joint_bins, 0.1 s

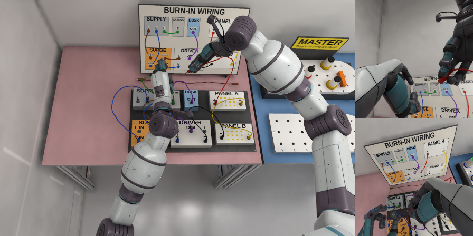R joints 80 35 -52 88 73 -94 99, 774 -97 328, -17 70 -69, 60 -48 -64, 0, tips 22 46 153, 33 63 155, 9 70 154. L joints 40 18 -34 108 -21 -43 71, 808 1 287, 76 -39 -51, -62 -24 -74, 13, tips 24 -35 133, 26 -82 135, 9 -54 93. Torso joints 552. Base. Camera 216 197 1201, 38 -18 -91, -28 -96 7

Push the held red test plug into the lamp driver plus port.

128 131 126 135 125 129 113 0 128 128 128 128 128 128 128 128 128 136 127 128 123 141 108 121 30 128 128 128 128 128 128 128 128 128 128 128 128 128
